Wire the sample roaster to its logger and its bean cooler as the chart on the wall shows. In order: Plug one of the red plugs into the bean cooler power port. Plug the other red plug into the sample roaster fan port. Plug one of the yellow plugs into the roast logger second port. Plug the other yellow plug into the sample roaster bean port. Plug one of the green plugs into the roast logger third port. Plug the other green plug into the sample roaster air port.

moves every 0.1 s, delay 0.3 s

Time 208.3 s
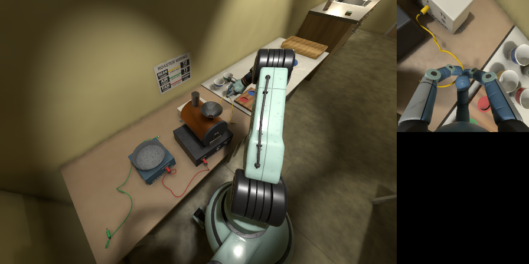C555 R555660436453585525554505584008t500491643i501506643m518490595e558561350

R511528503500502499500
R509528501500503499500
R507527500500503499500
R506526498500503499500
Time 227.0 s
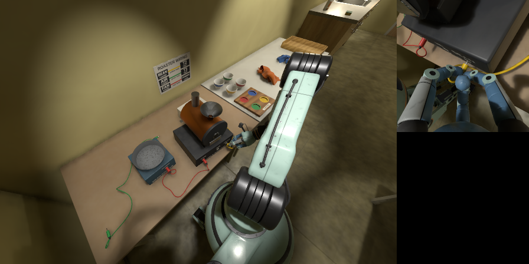C555 R550682352420560494551572547011t500492641i497510642m518490595e580562342

R499501502500501500500
R500501502500501499500
R499500501504500495500
R498499501508500490500
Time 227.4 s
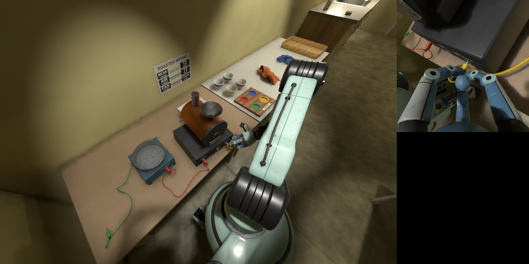C555 R550682352418556492547576545011t500492641i497511642m518490595e580564343

R498499501509501488500
R498499501509500488500
R498499500509500488500
R498499500509500488500
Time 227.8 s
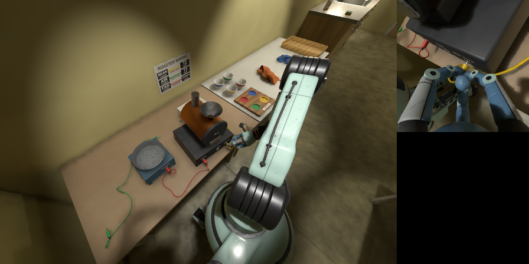C555 R550682353423564497555567550011t500492641i497511642m518490595e577557341

R498498500509500487500
R498499500508500488500
R498499500505500493500
R499500501
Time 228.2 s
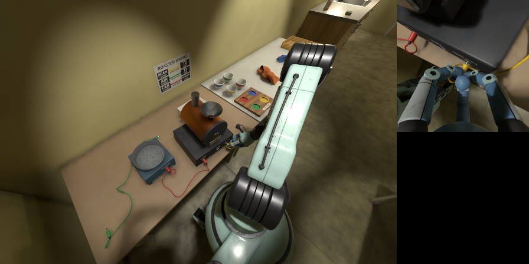C555 R550682352436576507565549558011t500492641i497511642m518490595e571548338

hold
hold
Rt500493499i502491499
Rt500494499i501490498
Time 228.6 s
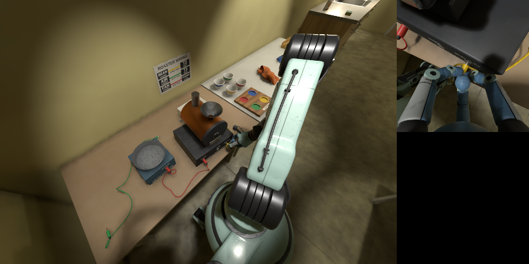C555 R549681352443581511569540561011t500492641i497511642m518490595e569546337

Rt500492501i500490497
Rt500493500i501491497
Rt500493500i502491498
Rt500493500i504492500
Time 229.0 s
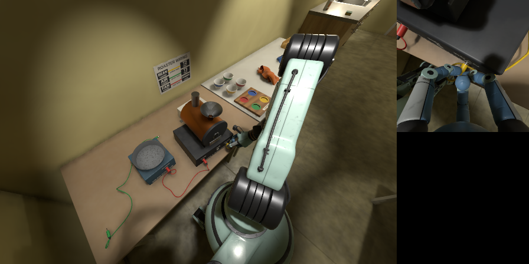C555 R550681352443581512569540561012t500486640i497506641m518490595e569546337

Rt500493500i505493501
Rt500491501i507494503
Rt500490501i508494503
Rt500490501i509495504
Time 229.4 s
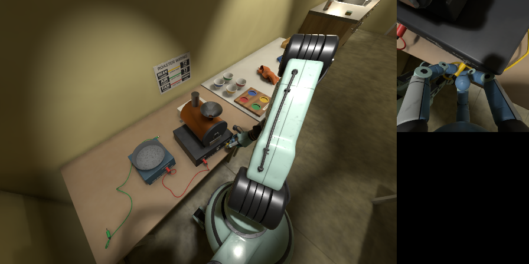C555 R550682353443581512569540561016t500477641i497503640m518490595e569546337

Rt500490501
R499499499500500500500t500490500i507494501
Rt500492500i505493499
R501501502502502501500t500494500i504489496
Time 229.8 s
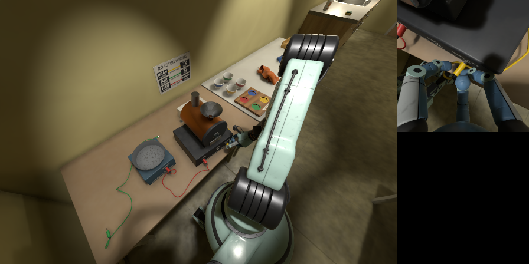C555 R550682353443581512569540561023t500466642i501504643m518490595e569546337

R507503506505505504500i502488495
R510504505508507507500i500487494
R507505499509508508500i496493495
R504505493509508507500t500501500i496504501
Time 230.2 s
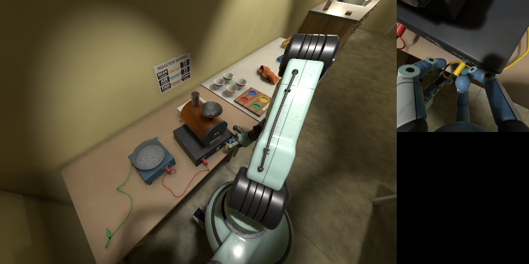C555 R551682353442580515570539560029t500456642i503500642m518490595e572547337

R503506490509508507500t500502500i498508503
R502505491508507505500i499508504
R498501493i500505502
R496498495501501501500
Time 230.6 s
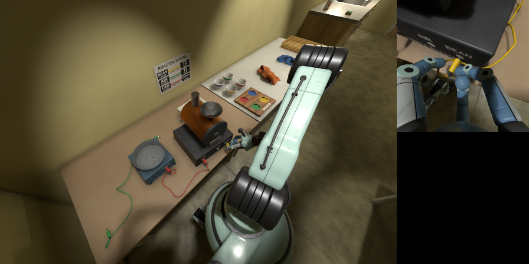C555 R553684353437571532572539557031t500456642i501494638m518490595e583555336

hold
hold
hold
Rt500509499
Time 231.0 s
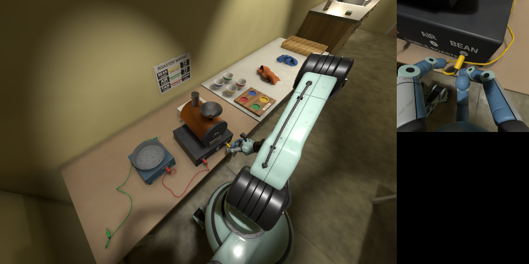C555 R553684350436566539574539555026t500457642i500500641m518490595e586557335

Rt500518499
Rt500511504
Rt500511503i501499500
Rt500512502
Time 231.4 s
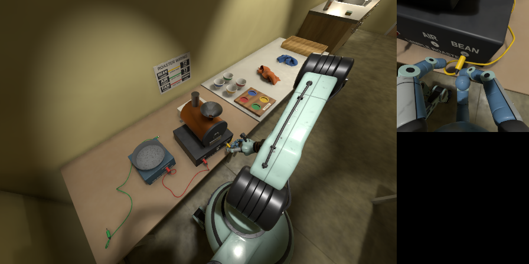C555 R553684350436566538573539555024t500461642i500501641m518490595e586557335

Rt500516499
Rt500517497
Rt500521492
Rt500521491i501495500
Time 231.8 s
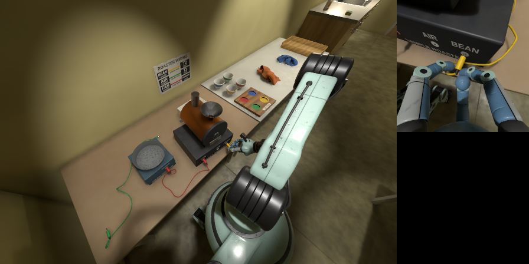C555 R553684350436566538573539555013t500479646i501502641m518490595e586557335

Rt500521491i502490500
Rt500521490i502487499
Rt500521490i501487498
R500501503501500499500t500521490i500487497
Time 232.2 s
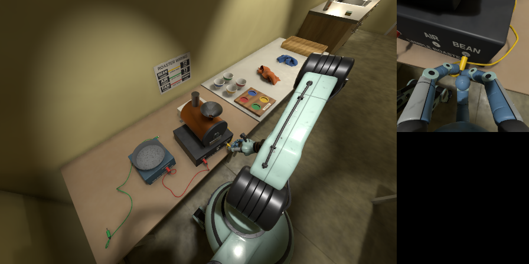C555 R553684350435566538573539556011t500485646i500505642m518490595e586556335

R498500504504500495500
R496500504506501491500
R494499503507501490500
R493499503508500490500
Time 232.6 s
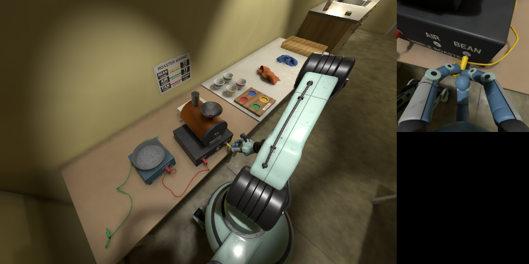C555 R552684350436566539573538556010t500487647i499506643m518490595e585556335

R493500503509500489500t500510495i505490499
R494501504507501491500t500512494i506490499
R495501505501501499500t500515493i507490498
R497501507495500507500t500517491i507490499
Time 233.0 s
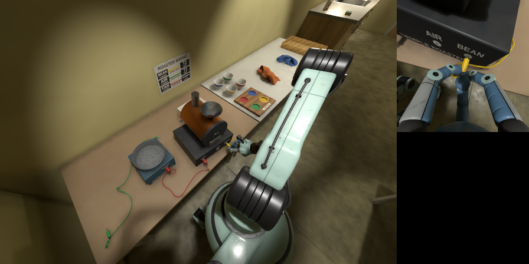C555 R551683350446570547578520559011t500490646i495509641m518490595e581553336

R498502507492500511500t500517491i507491501
R498502507491500512500t500517491i507491504
R498502508491500512500
R498503508491500512500
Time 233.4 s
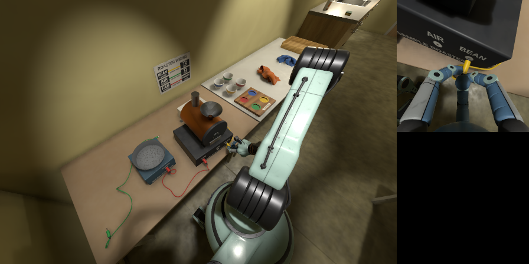C555 R550683350445570546578523559011t500492645i495512638m518490595e581553336

R497503508491500512500
R497503508491501512500
R497504508491501513500
R496504508492500511500
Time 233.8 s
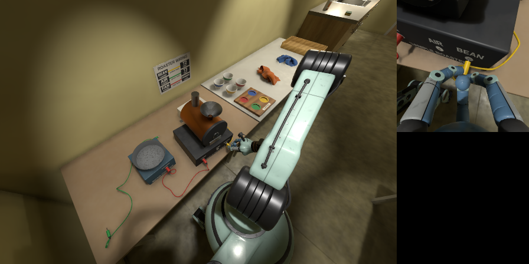C555 R550683350433565536571544554011t500494645i494513639m518490595e584556337

R495504507499500502500
R495503506506501493500
R495503506505501493500
hold
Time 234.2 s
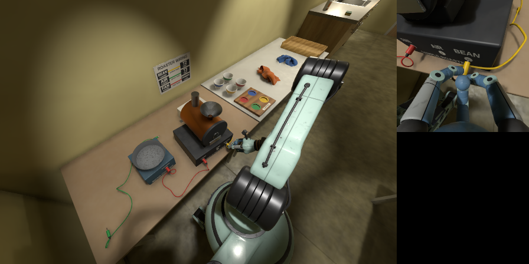C555 R550682351423558528563560548012t500494645i493513638m518490595e586560337

hold
R498503504
R500503501
R502503499
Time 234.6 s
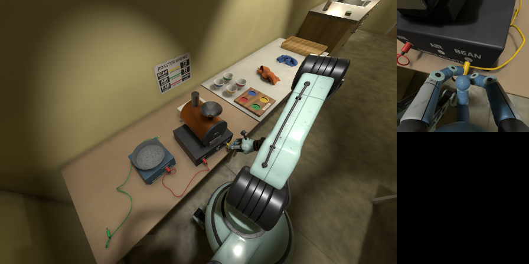C555 R550682351428561532568553551012t500494645i492513638m518490595e585558337

R503503498
hold
hold
hold
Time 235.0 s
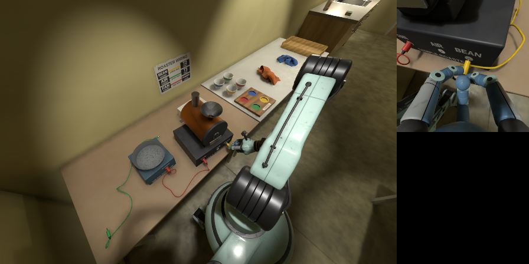C555 R551683349428561532568553551011t500493646i495513641m518490595e587558335

Rt500488502i503488500
Rt500489501i501487499
Rt500489501i500486498
Rt500489501i501487499
Rt500489500i503488499
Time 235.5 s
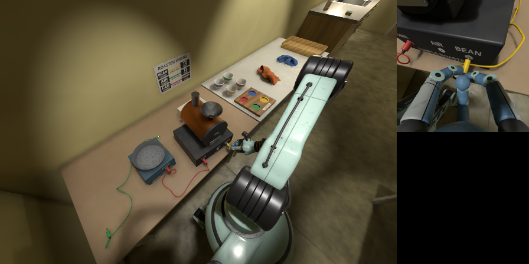C555 R551683349428561532568553551012t500487647i497509641m518490595e587559335

Rt500489500i507490501
Rt500489500i511493502
Rt500489499i515495502
Rt500489499i514495502
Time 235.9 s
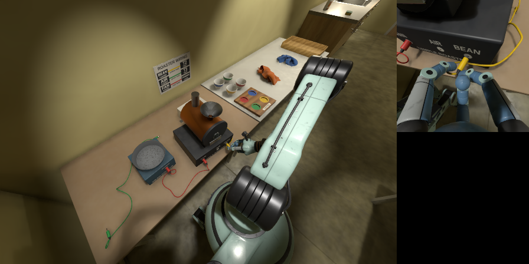C555 R551683349428561532568553551017t500474648i496499640m518490595e587559335

Rt500488499i515495503
Rt500487499i517496505
Rt500486500i518497507
Rt500489500i515496506
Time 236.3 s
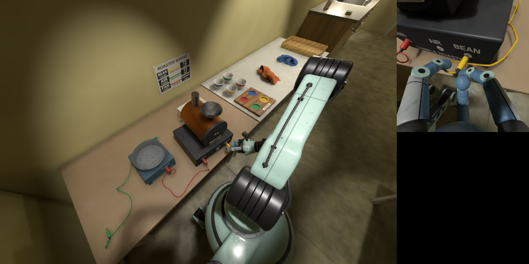C555 R551683349428562532568553551022t500465646i499500639m518490595e587559335

Ri512494505
R498500502i510492504
R504503506i508491503
R508506508i507491503
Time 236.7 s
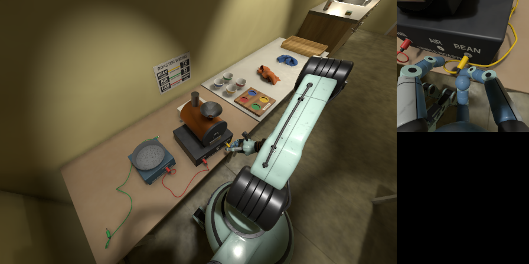C555 R551683349428561532568553551032t500451645i501501640m518490595e587559335

R506505506i505496502
R502502501i496503500
R500501498501500500500t500502499i494507499
R499501498t500504499i494506498
